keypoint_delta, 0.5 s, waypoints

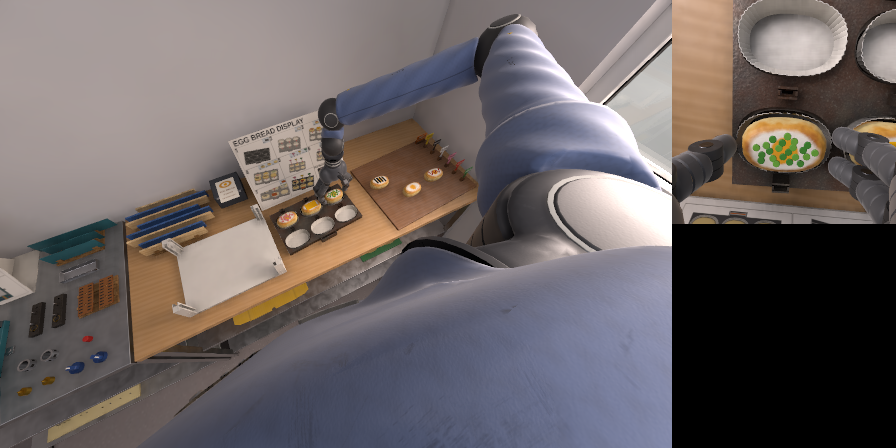R -12 807 610, 0 100 0, -85 0 -52, 88, tips 0 -56 177, 15 54 178, -15 54 178. Base. Head -31 60. Camera 859, 0 87 49, 100 0 0

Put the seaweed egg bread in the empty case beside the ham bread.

R512475505506501502495501496t500497500i500504500m500504500 B500500500
